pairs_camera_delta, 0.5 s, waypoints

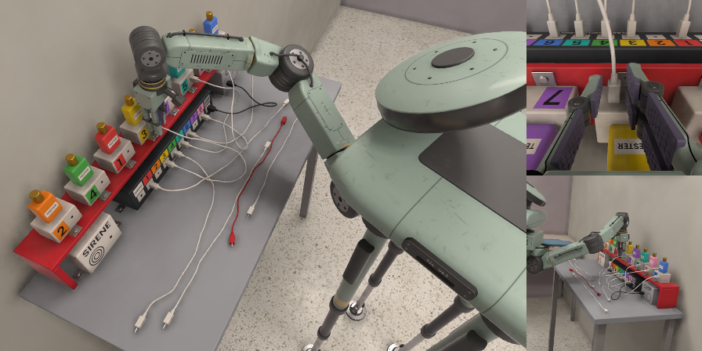R -285 -142 1014, -14 54 83, -40 73 -55, 25. Base. Camera 894, 0 -60 -80

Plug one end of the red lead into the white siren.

position x=+22 y=-1 z=-17 rotation rx=+0.1 ry=-2.3 rz=-2.7 | base forward=+0 left=+0 turn_left=+0.0
